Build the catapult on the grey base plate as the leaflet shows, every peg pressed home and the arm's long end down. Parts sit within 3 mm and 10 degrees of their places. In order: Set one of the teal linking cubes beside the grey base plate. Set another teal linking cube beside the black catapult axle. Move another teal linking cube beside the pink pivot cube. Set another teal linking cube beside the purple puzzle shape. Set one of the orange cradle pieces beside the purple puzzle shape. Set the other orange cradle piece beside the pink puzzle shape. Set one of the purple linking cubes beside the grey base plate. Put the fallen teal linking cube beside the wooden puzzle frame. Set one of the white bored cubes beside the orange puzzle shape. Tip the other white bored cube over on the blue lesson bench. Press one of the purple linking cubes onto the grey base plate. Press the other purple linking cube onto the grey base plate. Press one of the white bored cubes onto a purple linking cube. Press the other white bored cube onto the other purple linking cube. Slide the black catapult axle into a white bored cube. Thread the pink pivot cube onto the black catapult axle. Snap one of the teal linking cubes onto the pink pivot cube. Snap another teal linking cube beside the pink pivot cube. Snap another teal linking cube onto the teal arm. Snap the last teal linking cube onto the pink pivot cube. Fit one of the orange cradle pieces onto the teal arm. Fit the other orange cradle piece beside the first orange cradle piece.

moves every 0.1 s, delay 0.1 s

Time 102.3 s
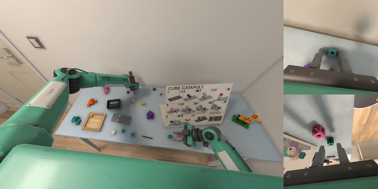C550 R548670303435574519474502403032e616638206 L481677412505587549600498492040e414581336 E506550

hold
L499499499
hold
L500499499500500500460
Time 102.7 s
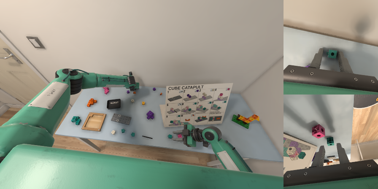C550 R548670303435574519474502403032e616638206 L481678413506587550600498492040e414582336 E506550

L500499499
hold
hold
L499493499
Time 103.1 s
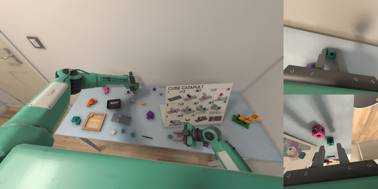C550 R548670303435574519474502403032e616638206 L481678413505587549600498492024e414582336 E506550

L499482499
L501473489499504500500
L505471472497511501500
L508475457496518502500e477475498
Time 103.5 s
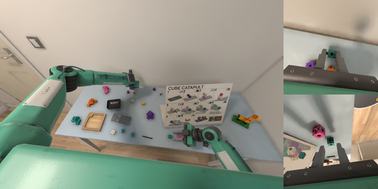C550 R548670303435574519474502403032e616638206 L482670409507587548599499487024e411578336 E506550

L511481446496522502500e477477496
L512487440496524502500
L513492437496526501500
L513497437497526501500
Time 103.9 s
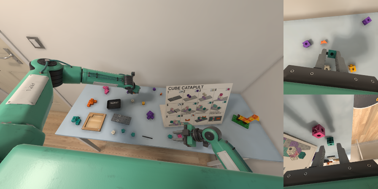C550 R548671303435574519474502403032e616638206 L486663389518590541592500460024e400569334 E506550

L513500436498526500500
L513503436499526499500
L513506437500526498500
L513509438501526497500
